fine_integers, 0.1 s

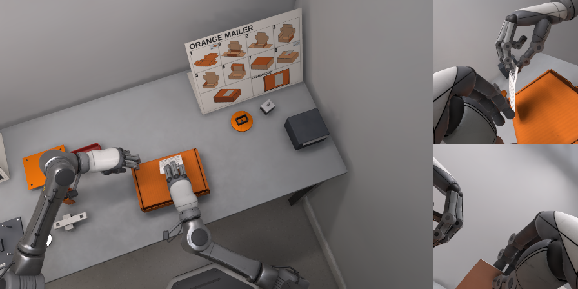R 563 -71 962, 82 -3 -57, 57 -2 82, 3, tips 17 41 134, 25 60 135, 6 60 135, -11 43 71. L 623 59 937, -2 -34 -94, 5 94 -34, 31, tips 15 -27 134, 25 -74 135, 7 -75 135, -11 -43 71. Base. Camera 237 -107 2099, 30 -10 -95, -33 -94 0
56344,-7146,96248,16654,16086,8335,307,1696,4096,13422,2534,6042,13497,638,6004,13510,-1065,4343,7147,62275,5883,93669,-800,-30856,5422,3134,1474,-2710,13371,2550,-7442,13514,683,-7486,13502,-1067,-4338,7098,0,0,0

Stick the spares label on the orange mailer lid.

56282,-7243,96170,16656,16091,8340,317,1713,4054,13439,2533,6046,13496,637,6019,13517,-1067,4342,7156,62313,5748,93672,-802,-30861,5409,3170,1485,-2677,13377,2555,-7461,13518,681,-7499,13503,-1068,-4370,7109,-6,-5,0
